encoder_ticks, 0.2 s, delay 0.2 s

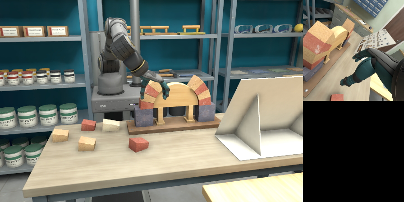R joints -13 42 -12 66 46 86 -91, 509 153 180, -23 1 -97, 2 100 0, 70, tips 13 -2 105, 18 81 106, 4 81 106. Torso joints 582. Base. Camera 1329 -2 423, -94 17 -30, 18 98 -1
1905,2521,1907,2798,2573,3026,1018,70,13,-2,105,18,81,106,4,81,106,582,0,0,2048

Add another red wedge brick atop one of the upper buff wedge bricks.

2021,2610,1862,2813,2734,2955,1243,70,13,-2,105,18,81,105,4,82,106,582,0,0,2048
